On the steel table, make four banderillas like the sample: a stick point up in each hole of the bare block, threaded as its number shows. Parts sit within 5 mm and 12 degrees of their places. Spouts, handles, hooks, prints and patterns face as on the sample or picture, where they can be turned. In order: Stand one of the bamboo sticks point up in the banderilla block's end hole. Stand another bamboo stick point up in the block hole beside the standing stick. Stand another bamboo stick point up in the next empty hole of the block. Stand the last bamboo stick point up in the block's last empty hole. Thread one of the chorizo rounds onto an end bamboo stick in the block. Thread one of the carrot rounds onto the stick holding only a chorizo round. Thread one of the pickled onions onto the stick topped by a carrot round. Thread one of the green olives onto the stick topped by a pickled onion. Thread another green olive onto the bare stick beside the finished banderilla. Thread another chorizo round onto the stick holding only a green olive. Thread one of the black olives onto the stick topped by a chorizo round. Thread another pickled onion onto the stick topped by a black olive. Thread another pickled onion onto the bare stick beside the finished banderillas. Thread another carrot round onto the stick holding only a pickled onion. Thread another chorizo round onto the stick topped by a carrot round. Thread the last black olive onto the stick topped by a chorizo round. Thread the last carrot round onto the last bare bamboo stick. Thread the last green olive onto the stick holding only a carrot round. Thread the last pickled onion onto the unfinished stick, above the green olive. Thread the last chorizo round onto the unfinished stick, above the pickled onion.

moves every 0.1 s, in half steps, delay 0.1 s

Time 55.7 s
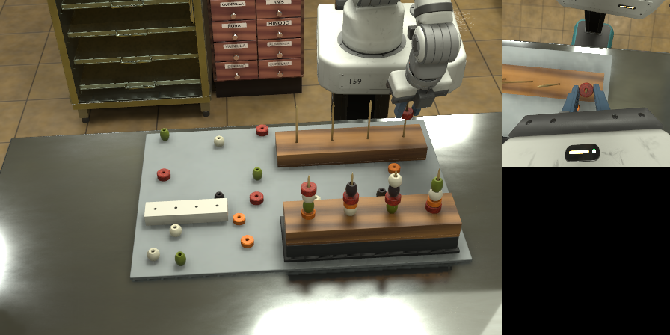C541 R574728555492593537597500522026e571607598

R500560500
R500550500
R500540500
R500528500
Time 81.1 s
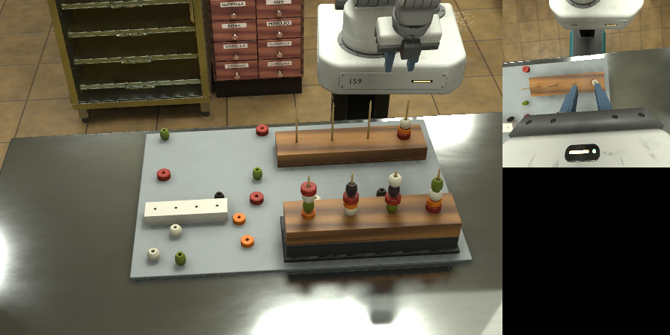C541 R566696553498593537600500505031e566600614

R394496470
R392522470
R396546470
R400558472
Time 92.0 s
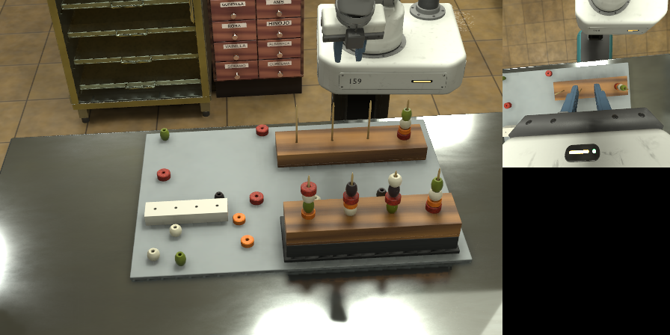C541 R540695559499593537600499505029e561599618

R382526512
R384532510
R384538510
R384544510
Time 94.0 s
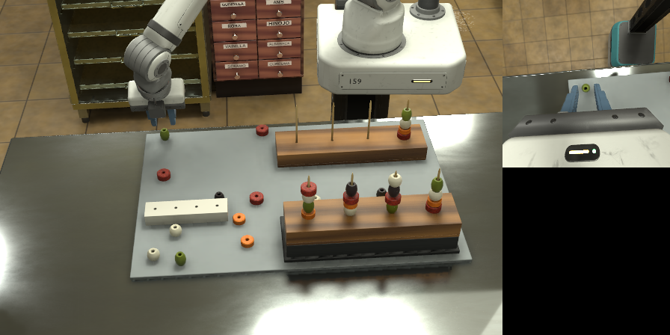C541 R446739568498593537600500505029e506631595

hold
hold
hold
R500508498
R500516500
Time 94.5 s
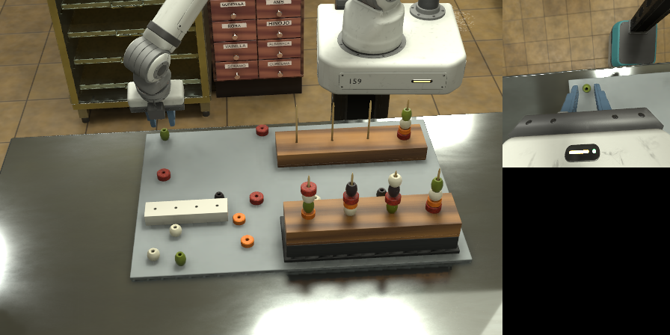C541 R446740568498593537600500505029e506632594

R500528500
R500532500
R502532500
R500526500
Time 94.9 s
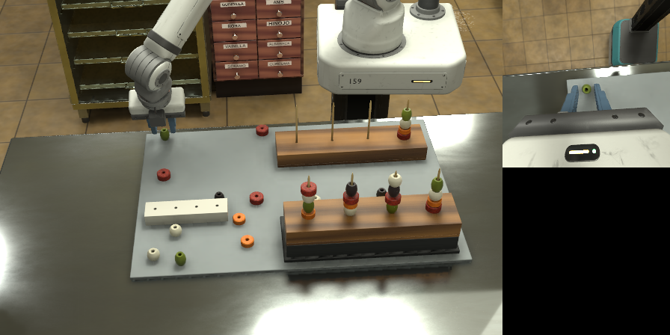C541 R446745568498593537600500505029e505634593

R500516500
R500510500
hold
hold
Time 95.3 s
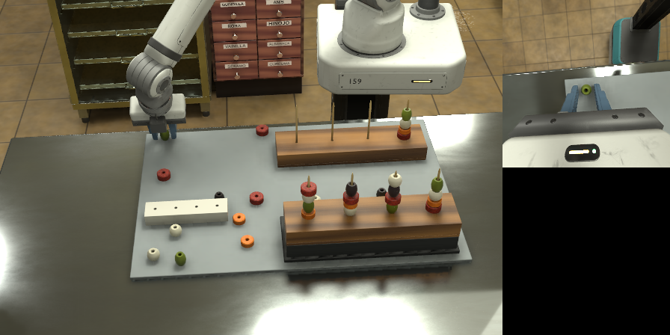C541 R446748568498593537600500505029e503636592

R500500502500500500497
hold
hold
R500500500500500500497
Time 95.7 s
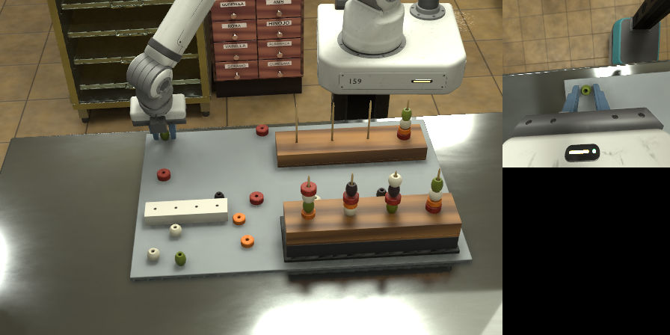C541 R446749568498593537600500505026e503636592

hold
R500500500500500500497
hold
R500498500500500500497
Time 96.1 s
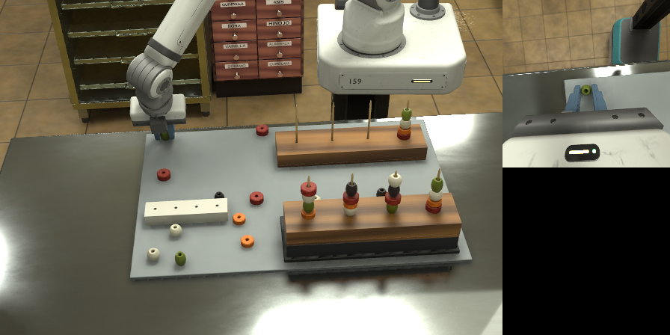C541 R446749568498593537600500505020e503636592

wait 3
R502490500500500500497
R508480498
R526468496
R546460492
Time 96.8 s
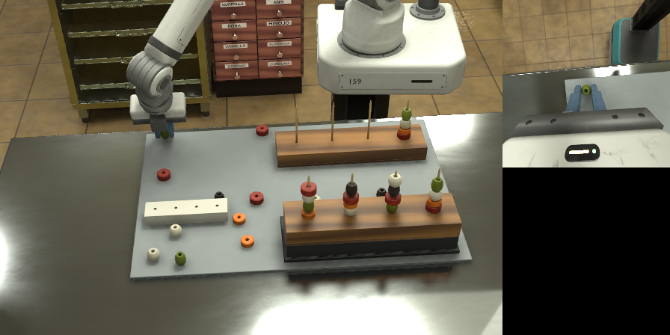C541 R447747568498593537600500505018e504635593

R568452486
R584448484
R594446482
R598446482
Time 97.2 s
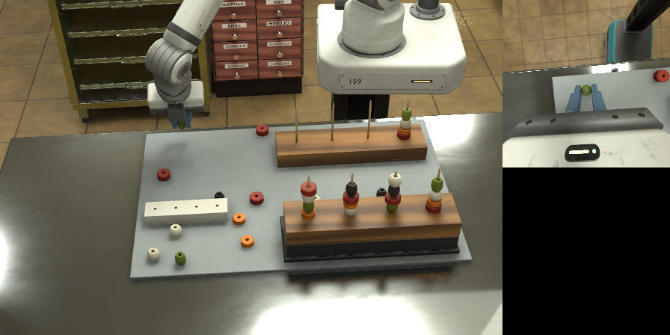C541 R459738565498593537600500505018e513626594

R600448480
R602450480
R602452480
R602454482
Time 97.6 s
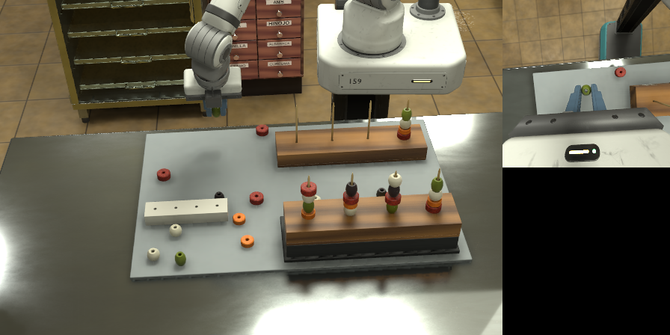C541 R479728562498593537600500505018e527616596

R604456482
R604456480
R604458480
R604460480
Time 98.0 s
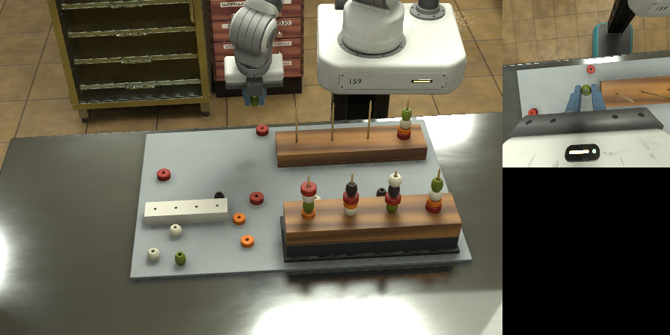C541 R499719558498593537600500505018e539610600

R606462480
R606464478
R608468478
R608474480
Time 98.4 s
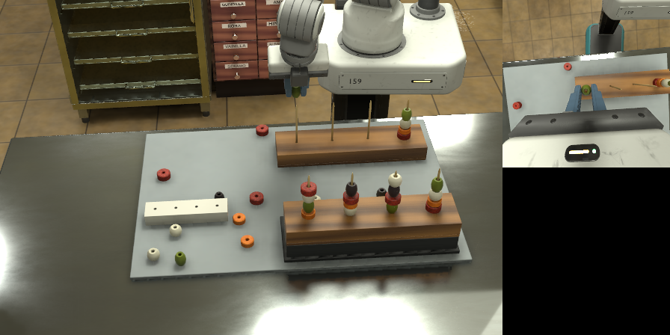C541 R520711554498593537600500505018e550605604

R608482480
R602492480
R584508482
R564522488
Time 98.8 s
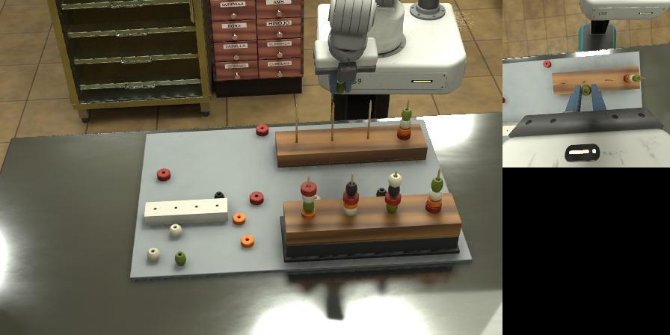C541 R542707550498593537600501505018e558604605

R538528492
R518524496
R504514498
R500506500
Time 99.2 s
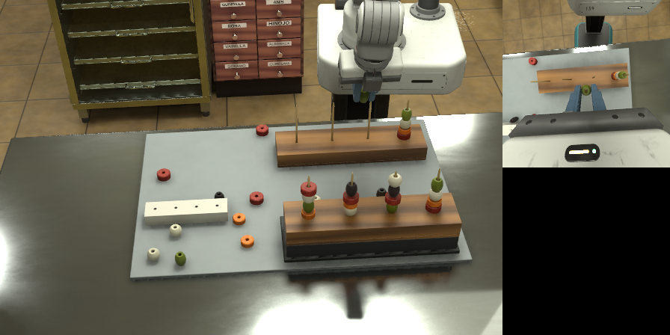C541 R551712548498593537600500505018e561605602

hold
hold
hold
R504502508
R510504518
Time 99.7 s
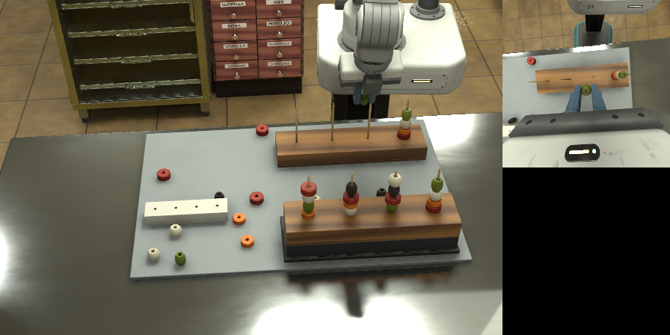C541 R551713548498593537600500505018e561605602

R518506528
R522506530
R520508526
R512510518
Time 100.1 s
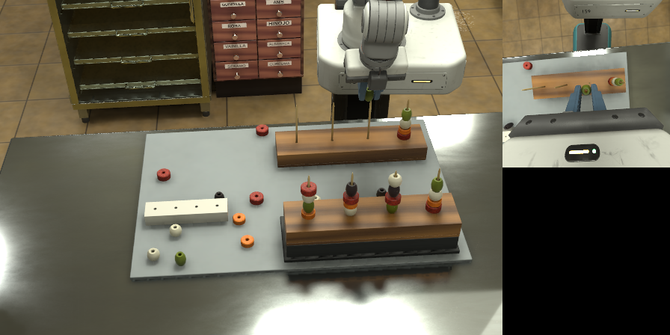C541 R554714553498593537600500505018e562604604

R506512508
R502514504
R500516500
R500518500
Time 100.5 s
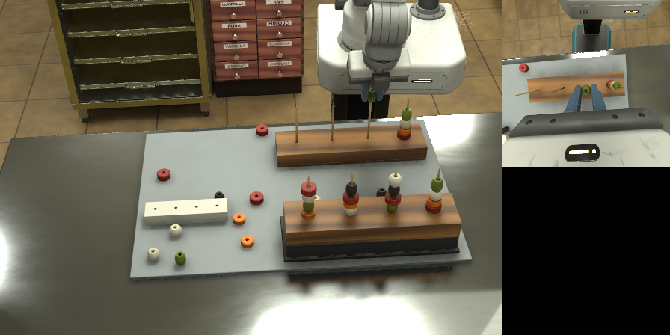C541 R555717555498593537600500505018e563603605

R500522500
R500528500
R500538498
R498546498
